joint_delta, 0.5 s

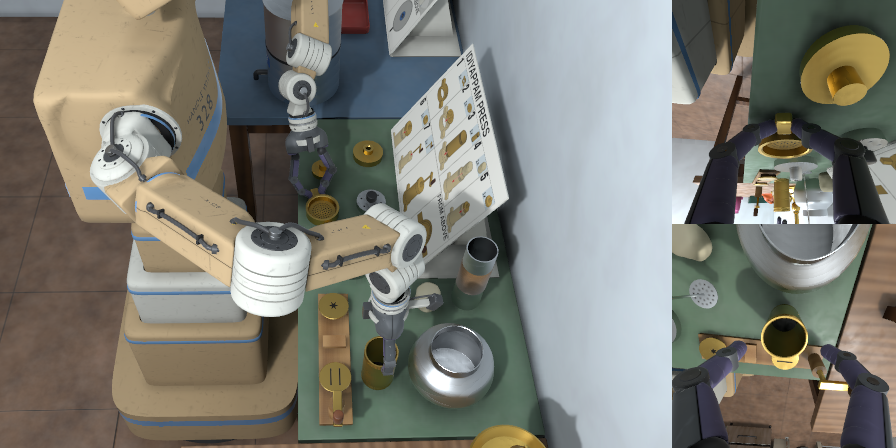R joints 112 48 -128 94 -67 12 -140, 407 -396 133, 1 0 -100, 7 -100 0, 80, tips 0 -49 146, 0 48 147. L joints 73 25 -113 114 -33 -31 -3, 297 38 15, 15 -49 -86, 95 30 0, 12, tips 0 15 145, 0 -14 146. Torso joints 493. Base. Camera 277 -942 1219, 4 59 -80, 100 -3 3

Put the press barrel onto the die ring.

R500498501501500500503501t500500500i500501500 L499499500498501502499488t500484493i500523489 B500500500
